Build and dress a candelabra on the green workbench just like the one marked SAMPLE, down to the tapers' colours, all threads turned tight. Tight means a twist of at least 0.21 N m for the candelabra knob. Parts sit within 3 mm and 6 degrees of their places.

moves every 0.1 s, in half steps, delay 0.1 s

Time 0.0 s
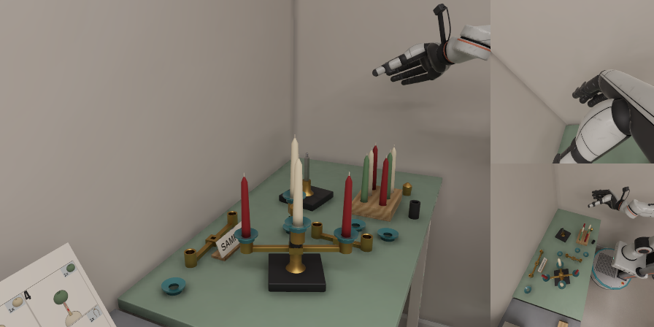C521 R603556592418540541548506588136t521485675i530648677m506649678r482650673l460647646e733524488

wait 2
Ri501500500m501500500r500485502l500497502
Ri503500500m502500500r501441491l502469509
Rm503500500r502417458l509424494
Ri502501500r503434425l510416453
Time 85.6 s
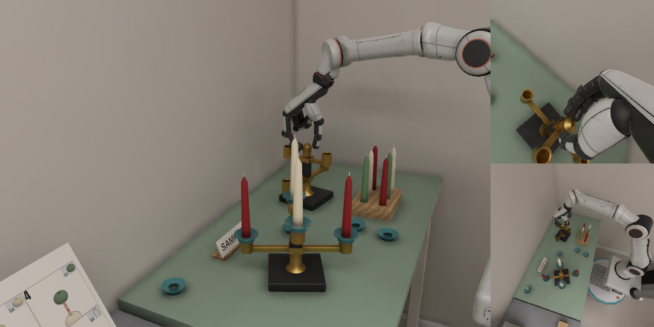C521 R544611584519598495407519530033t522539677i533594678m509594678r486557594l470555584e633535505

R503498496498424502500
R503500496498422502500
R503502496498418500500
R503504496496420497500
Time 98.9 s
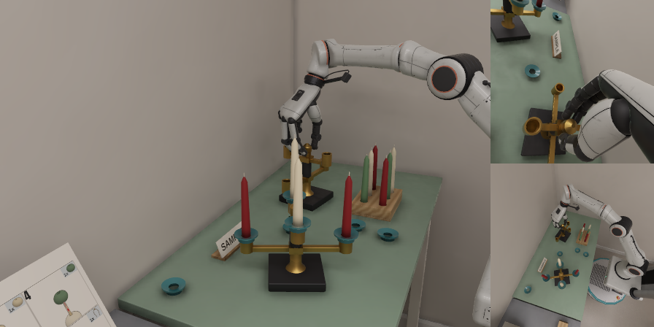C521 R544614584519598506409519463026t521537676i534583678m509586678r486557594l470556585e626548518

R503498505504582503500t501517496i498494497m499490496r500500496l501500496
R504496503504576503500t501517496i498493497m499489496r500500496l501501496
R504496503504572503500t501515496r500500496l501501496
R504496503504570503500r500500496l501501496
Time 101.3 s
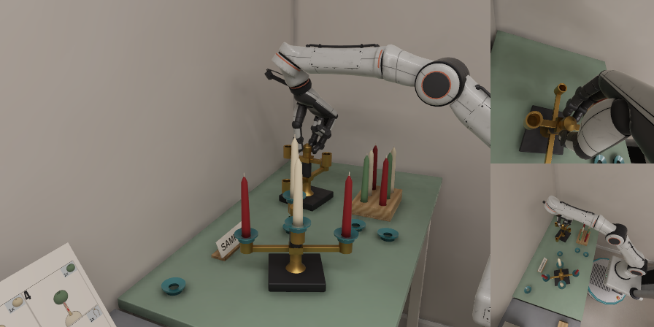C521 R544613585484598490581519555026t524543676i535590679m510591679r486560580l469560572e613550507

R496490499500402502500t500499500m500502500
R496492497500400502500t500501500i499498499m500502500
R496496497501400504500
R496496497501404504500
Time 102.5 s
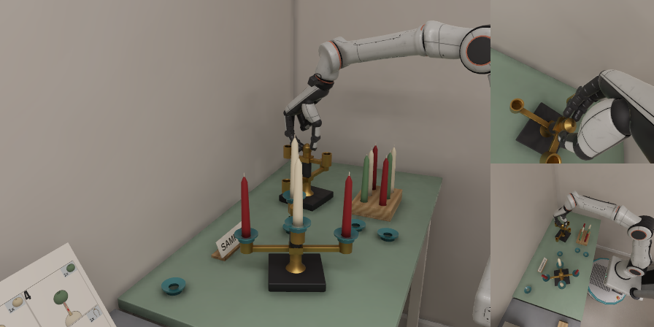C521 R544612584516598489420519557029t524541676i534589678m509593679r486560580l469560572e634533502

R501500496498430502500r499499507l501497508
R501498496498426502500r500500504l500499505
R501498496498424502500t499499501r500500503l500501504
R503498496498420500500r500500503l501500502
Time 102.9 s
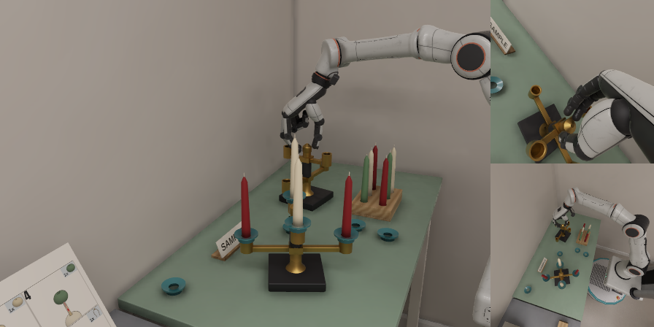C521 R544612584519598500402519508032t522540676i534593678m510594678r486557588l469556580e632538509

R503502496498420500500r500500503l501500502
R503504496496420499500r500500503
R503506496496430497500r500500503l500499502
R503508496496446497500t500503500i500498500m499498500
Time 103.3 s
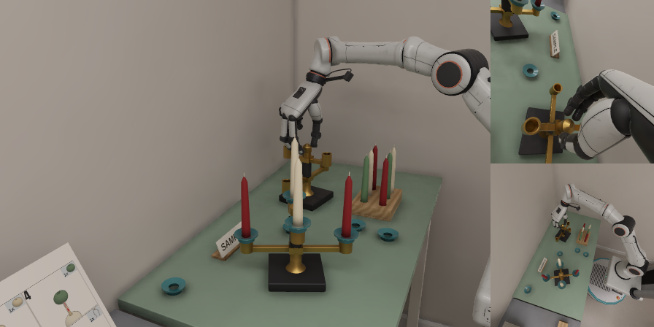C521 R544612584515598511415519451033t522539677i534593678m510594678r486557592l470557583e625550519

R503508494496468497500t500506500i500495500m499495500
Rt500501500
R503502496498498500500i500495500m500495500l501500500
Ri500495500m500495500
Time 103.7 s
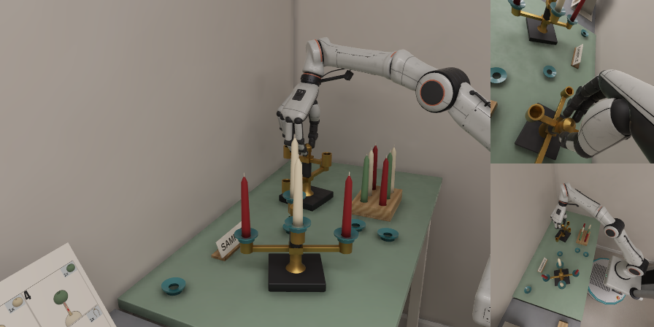C521 R544613585512598514431519430027t521541677i534589678m509590678r486557594l469556585e620560524

Ri500495500m500495500
Ri500499500m500495500
R500498498500502498500i500501500m500495500
R500498498500520500500t501509498i499496499m500498499r500500499l500500499
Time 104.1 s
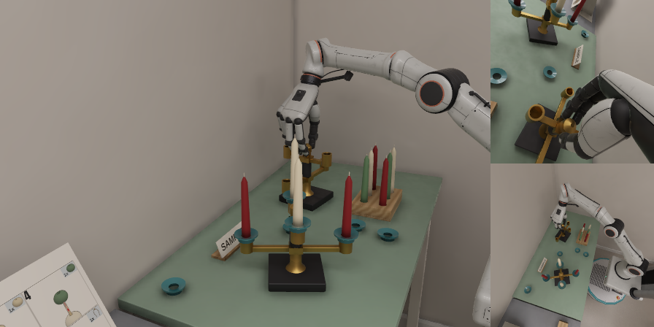C521 R544613584512598513431518430025t521539677i534585678m509585678r486557594l470556585e620560524

R502500500500542500500t501516496i499493498m500496497r500500496l500500496
R502498500500562500500t502519496i499492498m500495497l501500496
R500498500502576502500t504519495i499492497m500492496r500500496l501501496
R502498500502582502500t505520495i498491497r500500496l501501496
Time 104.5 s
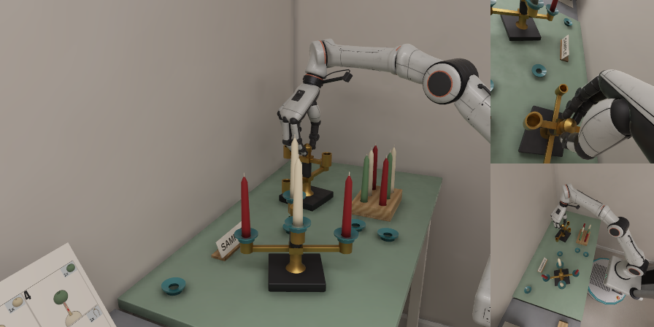C521 R544614584517598509415519452022t519541677i534584678m509585678r486557591l470556581e624552520

R502498500502582502500m499491496r500500496
R502498498504580503500r500501496l500501497
R503498496504576503500t506519495r500501496l500501497
R503498496504574501500
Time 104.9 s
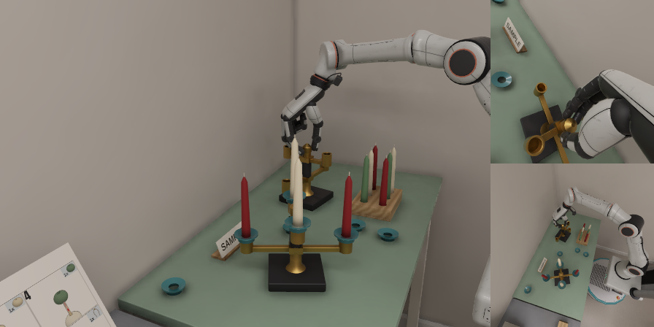C521 R544614585519598497402519509021t519542677i533584678m508585678r486557586l470557577e631539510

R503498496502572500500r499501496l500501497
R503498496502570500500
R503498494502570500500
R503498494502570498500t506518495i498489497r500502499l500501499
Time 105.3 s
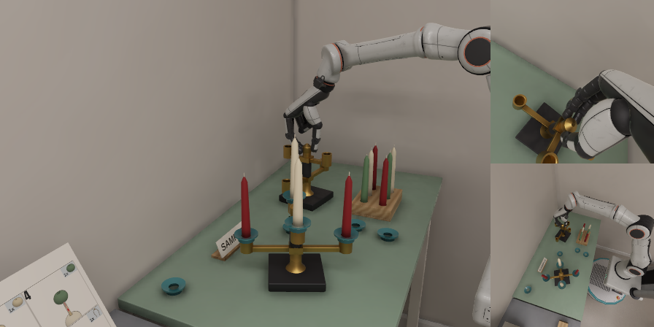C521 R544614585514598488421519559021t519542676i533585678m508585678r486558581l469559573e634533503

R503498492500572498500
R503498492500570498500
R501498492500576498500r499502499
R501498492500584498500
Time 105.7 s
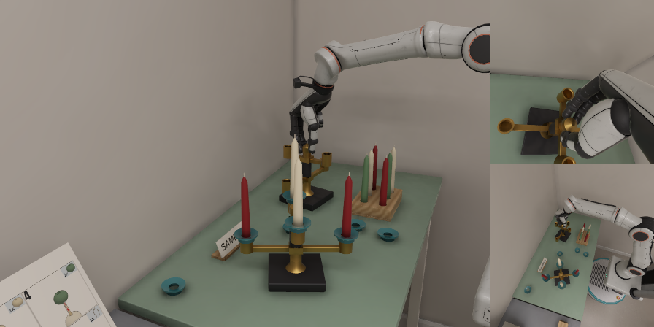C521 R544614585505598482462519591021t520543676i534586679m508586678r486560580l469560572e633532499

R501498490499590496500
R501498490499598496500
R501498490498602498500
R499498490498598498500
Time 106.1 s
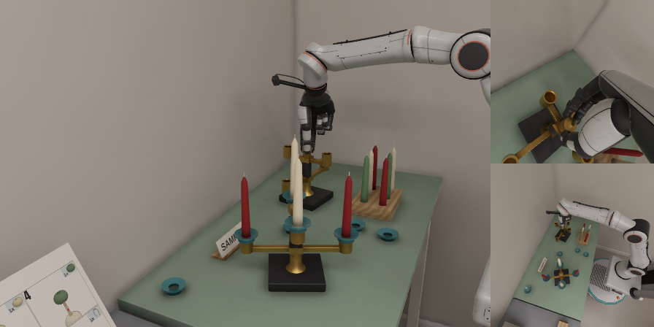C521 R545614585493598482528519594021t520543676i534586679m508586678r485561579l469560572e626536500

R499498490496592497500
R497498490496576497500
R497498492496556499500t505513497i498490497m500491497
R497498492496532501500t502505499i499496499m500497499
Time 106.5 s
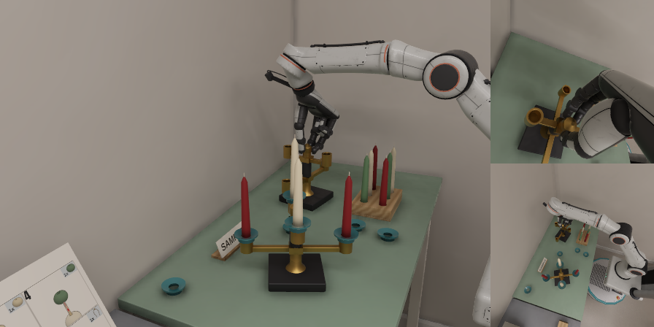C521 R545614585484598491581519556021t520543676i534586679m508586678r485561579l469560572e614549506

R497496493496508501500t500499500i500501500m500500499
R495492495496480499500t499498500m500501500
R497488495498456500500t499497500i500500499m500501499
R496486497498430500500t500497500i499500499m500500499
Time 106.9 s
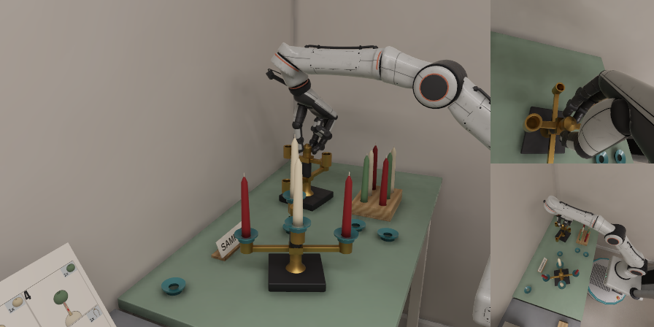C521 R545613585483598491585519549025t521543676i534590680m508589679r485561579l469560572e612552508

R496486499500412502500t500495500i499503499m500504499r500499501l500499501
R496488499500400502500t500498500i499504499m500504499r501496504l501498505
R496492499502394502500t501500500m501504499r501496506l500498504
R498496500502396502500i500501499r500498508l501498507
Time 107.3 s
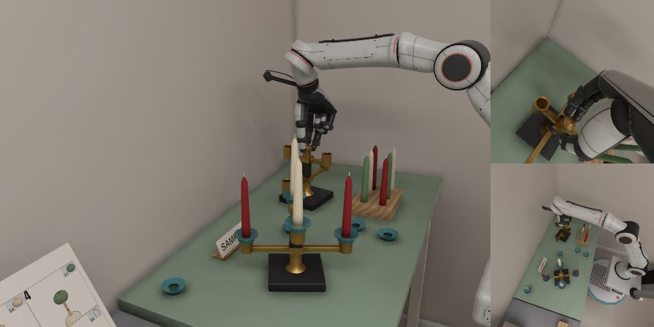C521 R544612584492598482542520589034t520538676i533594679m508594678r486559581l469558574e622540502

R498496498501406504500i500499499m501500500l500500505
R498496498501410504500i500499500r500500503l500501504
R500496498501420504500r500500503l501500502
R500498500501426504500i500499500m500499500r500500503l501500502
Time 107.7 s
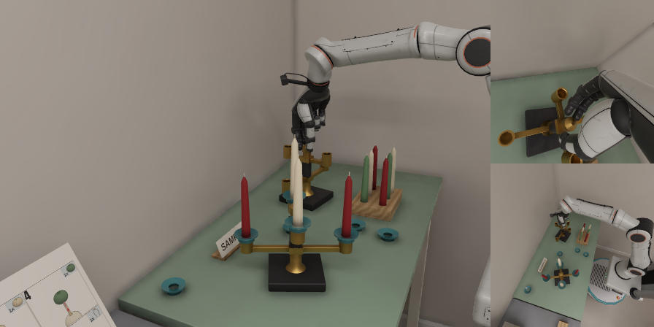C521 R544611584507598481472520594034t521539676i533594678m509595677r486557589l469557581e631533499

R500500498501432506500r500500503l501499501
R500504498499436504500r500500503l500499501
R500504498499446504500t500502500i500498500m500498500l501498502
R500504500499468504500t500504500i500496500m500496500
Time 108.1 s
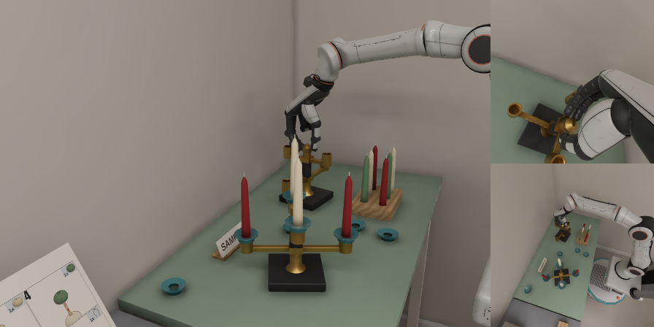C521 R544612584515598487428520566033t521539676i533594678m509594677r486557593l469556583e634533501

R502502500
Rt500504500i500496500m500496500
Rt500499500i500496500m500496500
Ri500496500m500501500
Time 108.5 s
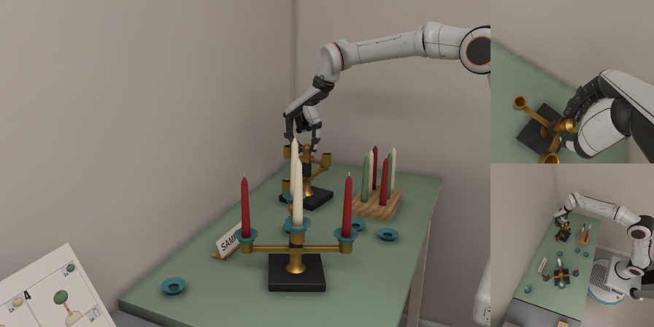C521 R544613584515598489419519555026t522542677i533589678m509590678r486557594l470555585e634533502

R502500498i500496500
R502500498500502500500i500496500
R502498498500518500500i500501500
R500498498500538500500t501509498i500497499m499496499r500500498l500501498
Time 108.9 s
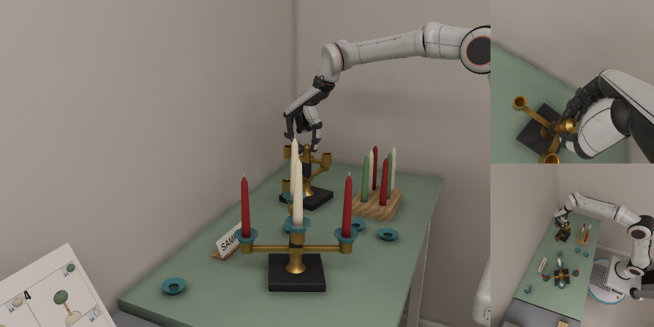C521 R544613585515598489419518556026t521541676i534585678m509591678r486557594l470555585e634533502

R502496498500556500500t501516496i499494498m499492498r500500496l501500496
R502496500500566500500t502523493i498490496m499489496r500500496l501501496
R504496501502572498500t502525492i498488496m499486495r500500496l501501496
R504496499502578498500i498489496r500500496l501501496
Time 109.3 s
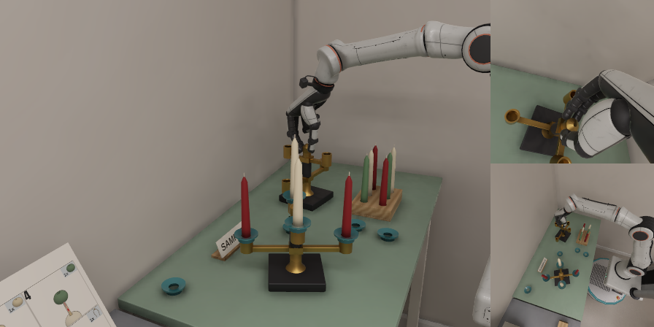C521 R543613584509598483446519582020t522546676i533583677m509591678r486557591l470556581e634532499

R504496499500578498500i498488496m500485494r500500496
R506496499498574498500r500501496l500501497
R507496497498568498500r499501496l500500497
R505496495499558496500r499501496l500501497
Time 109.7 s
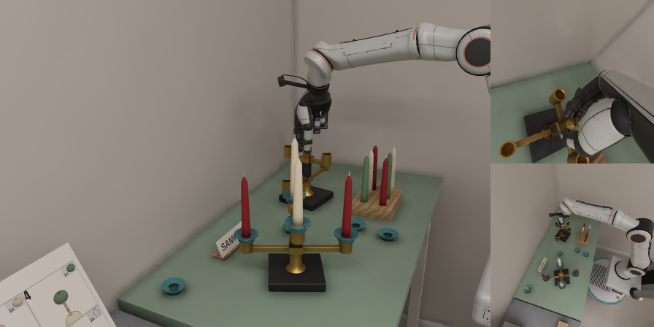C521 R543613585498598481498519598018t522547676i534583677m509591678r487557586l470557577e629534498

R505496495499550496500
R505496493498544498500r500502498l500501498
R505496493498540498500
R505496493496538499500m498483493r500502498l500501499
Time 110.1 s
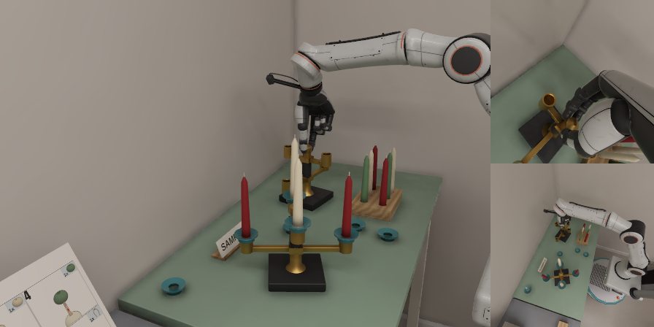C521 R543613585491598484536518591018t521547675i534583677m510592678r486558582l470558574e624538500

R505496493496536499500
R505496491496534499500m499483493r499502498
R505496491496532499500
R503498490496532499500
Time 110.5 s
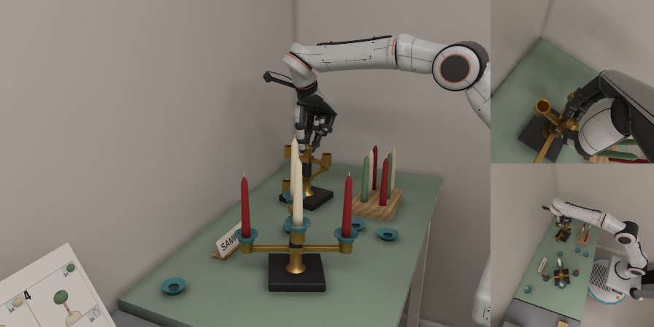C521 R544613585487598486559519578018t521547675i534583677m509592678r486560580l469559572e619542503

R503498490496532499500t505524492i497488496m499481493
R504498488496532499500
R504498488496526499500
R502498488496516499500
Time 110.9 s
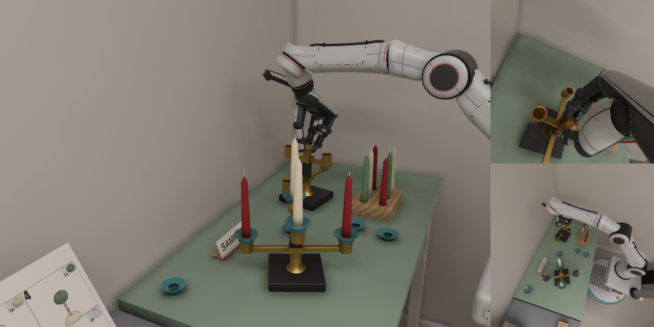C521 R544613586484598490576519563018t520547675i534582677m510592678r485561579l469559572e615547505

hold
hold
Rt507522493i497490496m498482493
Rt503510497i499495498m499492497
Rt500499500i500501500m501500500
